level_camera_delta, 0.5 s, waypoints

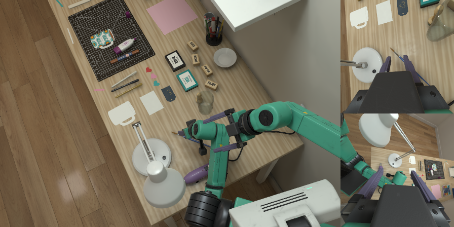R 33 988 371, -65 76 8, -31 -36 88, 80. L -66 1331 524, -33 88 34, 89 18 41, 36. Camera 1423, -9 91 41, 100 10 0

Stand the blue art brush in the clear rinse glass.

R557509538528498480500 L511507496487431470497
